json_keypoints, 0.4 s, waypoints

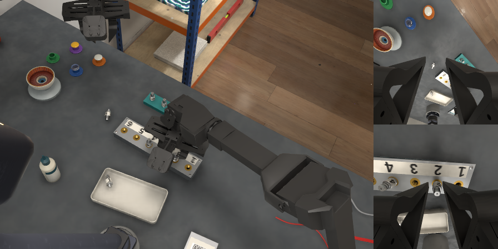R 264 -15 47, 0 1 -100, 1 -100 -1, 23. L 403 263 192, 2 0 -100, 53 -85 1, 33. Camera -163 -172 882, 52 17 -84, 41 -91 8
{"right": {"points": [263.9, -15.9, 167.2, 264.0, 6.2, 47.3, 264.2, -36.7, 47.1]}, "left": {"points": [400.6, 263.8, 312.3, 416.7, 240.9, 192.6, 388.8, 285.6, 191.9]}}

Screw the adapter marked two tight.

{"right": {"points": [260.8, -17.1, 162.0, 261.1, 4.1, 42.0, 261.6, -38.7, 42.0]}}
